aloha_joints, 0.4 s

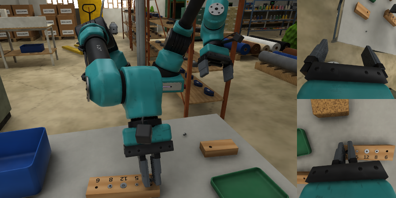R joints -10 75 33 154 -45 9, 915 2 50, 53 8 -85, 15 -99 1, 11. L joints -2 18 123 67 -14 121, 547 257 136, 69 -5 -73, 22 -94 27, 94. Camera 1216 -15 369, -90 4 -43, 5 100 -1
[-0.033, 0.319, 2.149, 1.172, -0.243, 2.111, 1.00, -0.171, 1.309, 0.568, 2.696, -0.783, 0.157, 0.11]

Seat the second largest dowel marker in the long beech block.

[-0.033, 0.319, 2.149, 1.172, -0.243, 2.111, 1.00, -0.170, 1.296, 0.606, 2.691, -0.743, 0.150, 0.00]
